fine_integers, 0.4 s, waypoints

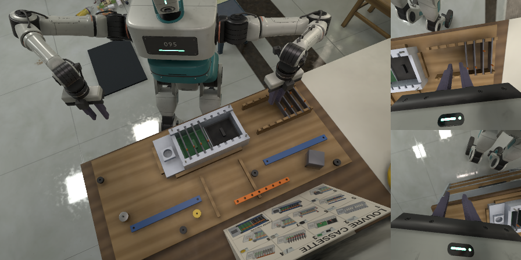R 391 -269 151, 0 0 -100, -13 99 0, 40. L 253 413 114, 0 -1 -100, -49 87 0, 21. Base. Camera 843 216 1006, -43 -11 -89, -10 99 -7
39067,-26948,15103,2035,-31332,12,3989,25339,41323,11363,7923,-30375,75,2134,0,0,0

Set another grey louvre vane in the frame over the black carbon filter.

39104,-26938,15080,2035,-31336,39,3989,23340,44876,8801,7918,-30363,-69,2134,-14,1,0
